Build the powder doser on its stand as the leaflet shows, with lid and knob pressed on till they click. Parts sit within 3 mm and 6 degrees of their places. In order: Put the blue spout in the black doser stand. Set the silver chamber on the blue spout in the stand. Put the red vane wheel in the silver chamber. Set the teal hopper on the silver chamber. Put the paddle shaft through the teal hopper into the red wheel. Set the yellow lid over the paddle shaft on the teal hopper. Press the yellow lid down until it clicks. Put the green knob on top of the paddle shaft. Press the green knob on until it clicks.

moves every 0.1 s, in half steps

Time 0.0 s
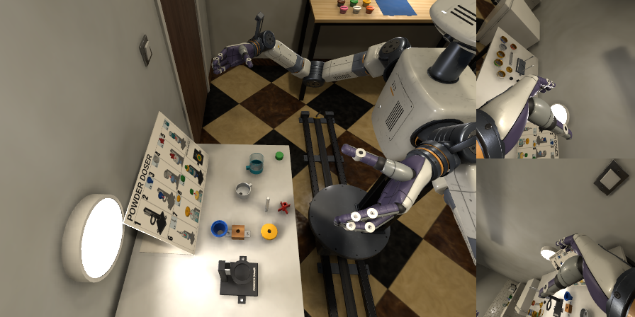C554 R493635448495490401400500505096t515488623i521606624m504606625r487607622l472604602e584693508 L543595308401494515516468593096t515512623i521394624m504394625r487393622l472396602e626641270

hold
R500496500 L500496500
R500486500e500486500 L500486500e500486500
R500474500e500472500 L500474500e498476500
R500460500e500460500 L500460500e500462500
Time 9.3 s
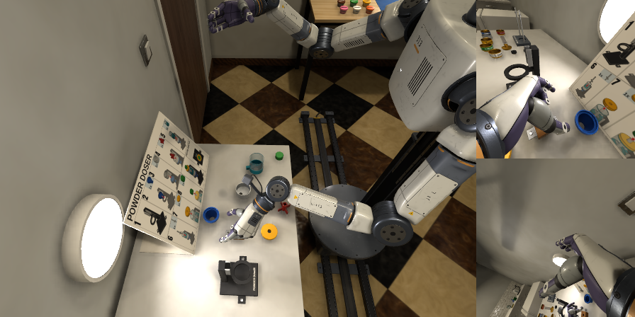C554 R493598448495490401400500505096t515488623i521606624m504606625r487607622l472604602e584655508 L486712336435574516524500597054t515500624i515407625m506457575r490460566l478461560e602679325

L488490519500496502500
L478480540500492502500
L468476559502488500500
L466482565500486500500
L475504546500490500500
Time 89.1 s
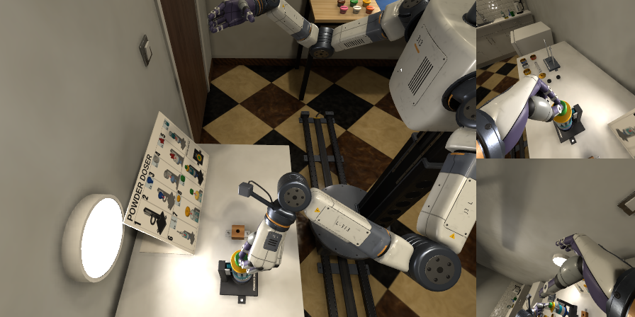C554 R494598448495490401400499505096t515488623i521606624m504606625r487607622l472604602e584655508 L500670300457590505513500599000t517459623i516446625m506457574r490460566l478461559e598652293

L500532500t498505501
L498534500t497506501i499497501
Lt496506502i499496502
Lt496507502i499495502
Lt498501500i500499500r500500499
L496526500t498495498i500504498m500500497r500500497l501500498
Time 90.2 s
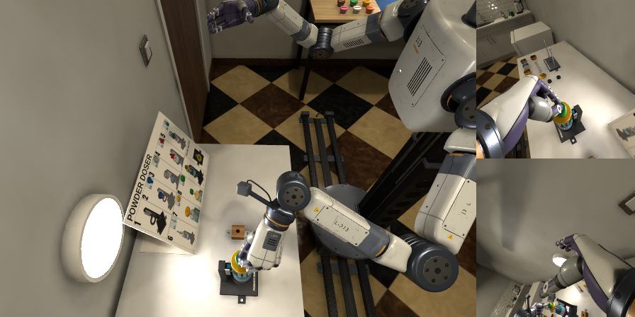C554 R493598447495490401400500505096t515488623i521606624m504606625r487607622l472604602e583655508 L500668300458591506513500599000t516459623i517447625m506457570r490460563l479460557e597652293

Li499496501m500500504
L500500500r500500502
Ll500500501
hold
hold
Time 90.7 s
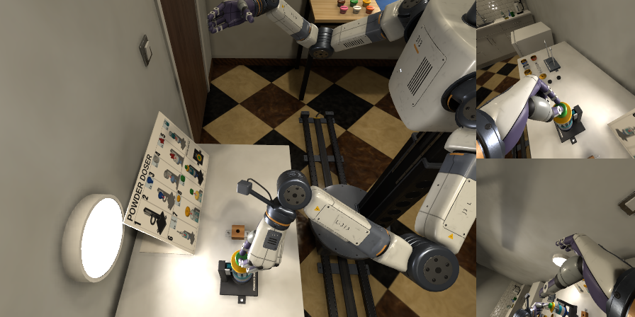C554 R493598448495490401400500505096t515488623i521606624m504606625r487607622l472604602e584655508 L500667300458591506513500599000t515463625i516443626m506457574r490460566l479461560e597651293

L506482497500500502500t500503500i500497500
L517468492500500504500t500515500i499486500
L540472478501500510500t500526500i499474500
L564486464502500516500t500533500i499467500
L574492459504500518500t500524499
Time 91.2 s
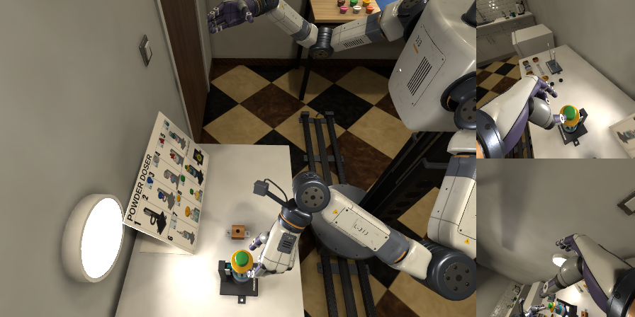C554 R493598448495490401400500505096t515488623i521606624m504606625r487607622l472604602e584655508 L507662295452587506513500599036t515488625i515418626m506457574r490460566l479461560e606649286

L572492461502500518500e606452442
L570494463502500518500e605456456
L566494466502500516500e603482478
L557496469503500514500e591508499
L545496474501500510500e570516507
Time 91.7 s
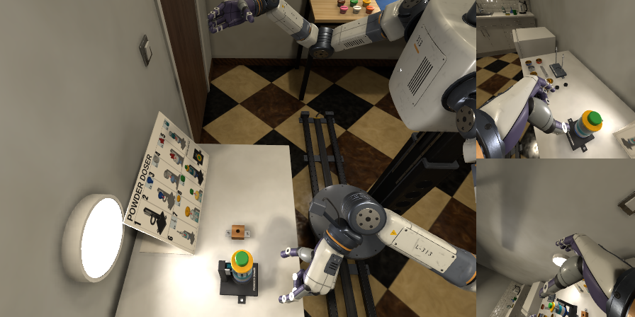C554 R493598448495490401400500505096t515488623i521606624m504606625r487607622l472604602e584655508 L524660286439578508513500599054t515501624i515406626m506457574r490460566l479461560e633643278

L530500483501500506500e543516508
hold
L502502498
hold
hold
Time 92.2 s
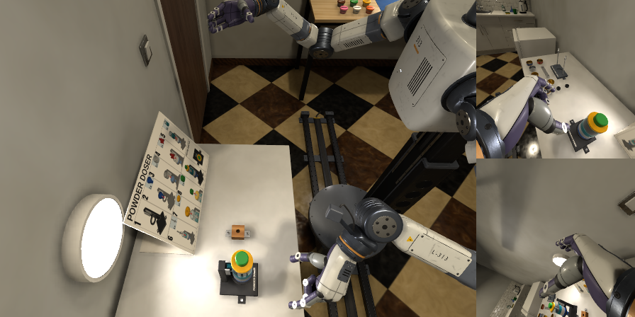C554 R493598448495490401400500505096t515488623i521606624m504606625r487607622l472604602e583655508 L528659284436577509514500599055t515501624i515406626m506457574r490460566l479461560e639645279

hold
hold
hold
hold
hold
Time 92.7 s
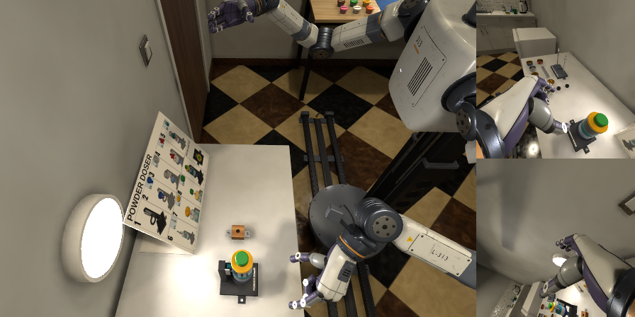C554 R493598448495490401400500505096t515488623i521606624m504606625r487607622l472604602e583655508 L528659284436577509513500599055t515501624i515406626m506457574r490460566l479461560e638645279

hold
hold
hold
hold
hold
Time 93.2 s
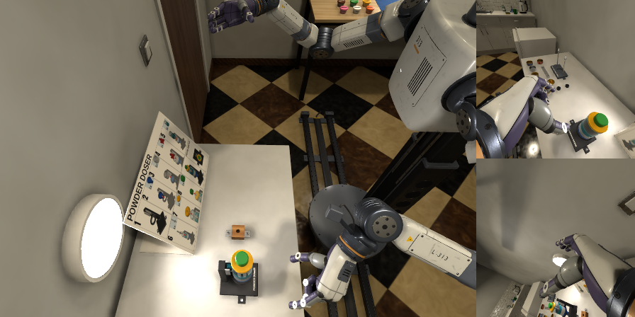C554 R493598448495490401400500505096t515488623i521606624m504606625r487607622l472604602e583655508 L528659284436577509513500599055t515501624i515406626m506457574r490460566l479461560e638645279

done
